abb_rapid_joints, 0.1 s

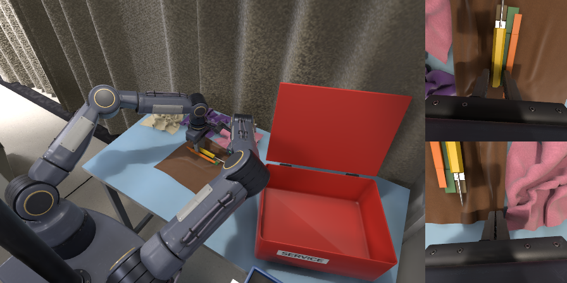R joints 9 61 28 64 -46 58 -64, 653 -136 30, 17 13 -98, 98 0 17, 1. L joints -5 70 32 55 -51 75 -52, 608 15 35, 0 0 -100, -100 6 0, 24. Torso joints 517. Base. Camera -18 -448 868, 59 37 -72, 54 -84 0
T_ROB_R: MoveAbsJ [9.1,60.9,28.3,63.5,-46.0,57.6,-63.5], vmax, fine, tool0;
T_ROB_R: g_MoveTo 1.3;
T_ROB_L: MoveAbsJ [-5.4,69.8,32.4,55.1,-51.4,75.1,-52.2], vmax, fine, tool0;
T_ROB_L: g_MoveTo 24.0;
Set_torso [517.0];
Set_base [0.0,0.0,0.0];

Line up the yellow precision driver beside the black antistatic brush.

T_ROB_R: MoveAbsJ [9.1,60.8,28.3,63.6,-46.0,57.5,-63.5], vmax, fine, tool0;
T_ROB_R: g_MoveTo 0.0;
T_ROB_L: MoveAbsJ [-5.8,69.4,32.5,54.9,-51.1,75.8,-52.2], vmax, fine, tool0;
T_ROB_L: g_MoveTo 52.0;
Set_base [-0.1,-0.1,0.0];
